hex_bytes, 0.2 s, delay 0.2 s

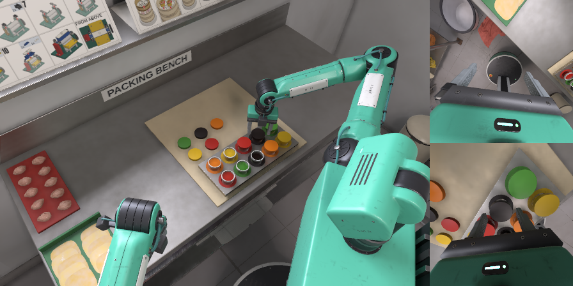R 204 1004 827, 0 100 -1, 100 0 -9, 66. L -133 822 277, 0 100 0, 35 0 94, 110. Base. Camera 1083, 2 80 60, 100 -3 0

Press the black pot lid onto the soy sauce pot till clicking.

800800800800800800B4D800800800800800800000800800800
